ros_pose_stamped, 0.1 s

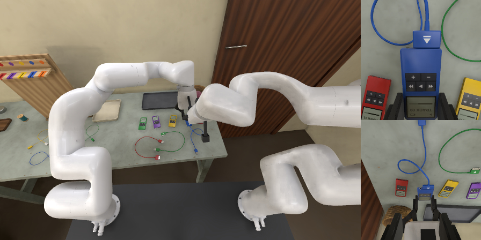R 364 -85 201, 44 6 -90, -14 99 0, 44. L 497 -55 78, -29 -5 -96, -14 99 0, 39. Camera -27 -2 699, 61 -1 -79, -2 -100 0
right_pose: {position: {x: 0.3635, y: -0.0852, z: 0.2008}, orientation: {x: -0.069, y: 0.971, z: 0.015, w: 0.226}}
right_gripper: {position: 0.0442}
left_pose: {position: {x: 0.4970, y: -0.0550, z: 0.0778}, orientation: {x: 0.069, y: -0.986, z: 0.013, w: 0.149}}
left_gripper: {position: 0.0388}

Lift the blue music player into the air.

right_pose: {position: {x: 0.3634, y: -0.0854, z: 0.2006}, orientation: {x: -0.069, y: 0.971, z: 0.016, w: 0.226}}
left_pose: {position: {x: 0.4808, y: -0.0582, z: 0.0911}, orientation: {x: 0.068, y: -0.970, z: 0.018, w: 0.231}}
left_gripper: {position: 0.0291}
